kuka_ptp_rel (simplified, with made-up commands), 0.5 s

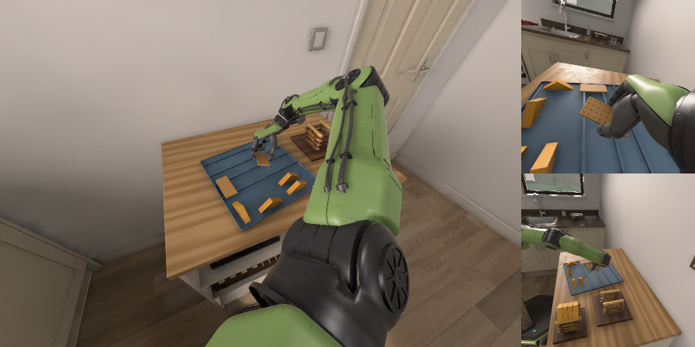R joints -44 109 66 74 91, 408 -471 72, -16 39 -91, 71 69 17, 26, tips 15 18 124, 15 74 125, 6 43 67, -10 42 60. Torso joints 640. Base. Head -52 46. Camera 99 -64 516, 43 -55 -72, -79 -61 0

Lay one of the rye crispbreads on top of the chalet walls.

PTP_REL {A1 2.82, A2 -6.41, A3 -15.82, A4 6.80, A5 11.67}
GRIP(10.8)
SET_torso({t1 -4.4})
